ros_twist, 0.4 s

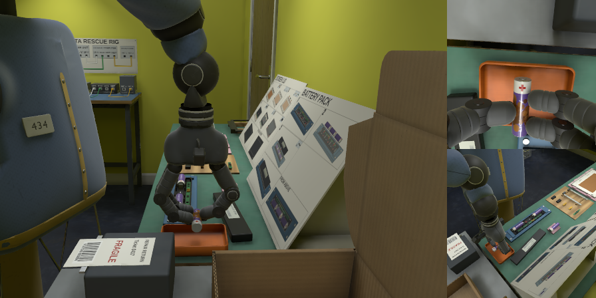R 528 -86 56, 0 2 -100, -93 -37 0, 10, tips 0 -17 159, 15 16 161, -15 16 160. Camera 769 -688 359, -29 92 -25, 95 31 2

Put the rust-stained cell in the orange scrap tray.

twist: {linear: {x: -0.007, y: 0.000, z: -0.012}, angular: {x: 0.00, y: 0.00, z: 0.00}}
gripper: {position: 0.000}
thumb: {thumb_x: 0.000, thumb_y: 0.000, thumb_z: 0.000}
index: {index_x: 0.000, index_y: 0.000, index_z: 0.000}
middle: {middle_x: 0.000, middle_y: 0.000, middle_z: 0.000}
